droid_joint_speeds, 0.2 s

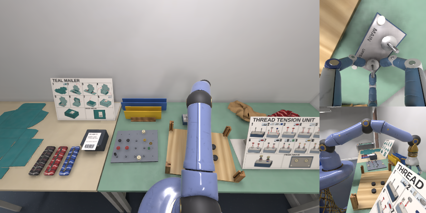R joints 24 66 -19 55 19 62 -24, 580 -330 53, -1 0 -100, 95 -30 -1, 36, tips 0 -27 133, 22 13 133, -23 13 133. Torso joints 579. Base. Camera 18 125 788, 69 -22 -69, -31 -95 0

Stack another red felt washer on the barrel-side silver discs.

[-0.10, -0.21, -0.16, 0.07, 0.09, 0.18, -0.03, 0.79, 0.000, 0.016, -0.005, -0.021, -0.011, -0.011, 0.021, -0.011, -0.011, 0.004, 0.000, 0.000, 0.00]
